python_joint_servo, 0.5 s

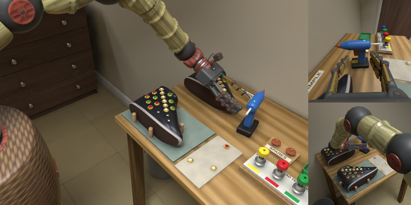R joints -11 64 13 62 -80 62 -46, 849 -85 107, 35 -82 -46, -92 -39 0, 72. Torso joints 265. Camera 226 -577 694, 38 68 -63, 88 -48 0
arm.servo_j([-0.192, 1.110, 0.230, 1.089, -1.395, 1.077, -0.796])
arm.gripper.move(0.072)
torso.move(0.265)

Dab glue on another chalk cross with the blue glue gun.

arm.servo_j([-0.127, 1.157, 0.234, 1.049, -1.464, 1.018, -0.794])
arm.gripper.move(0.043)
